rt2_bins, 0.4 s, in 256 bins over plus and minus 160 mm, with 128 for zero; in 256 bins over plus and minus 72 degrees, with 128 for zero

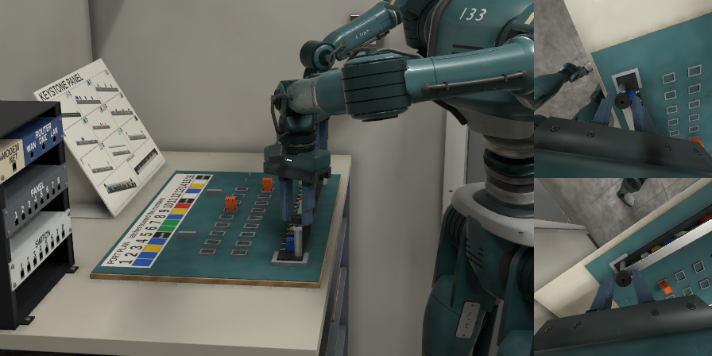R 184 -464 976, -1 1 -100, 70 71 0, 32. L 373 -65 976, 0 0 -100, 57 -82 0, 32. Base. Camera 837 1287 1487, -28 -91 -30, -96 30 -2

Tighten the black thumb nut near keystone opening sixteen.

0 128 128 128 129 127 191 180 128 128 128 128 128 193 181 128 128 128
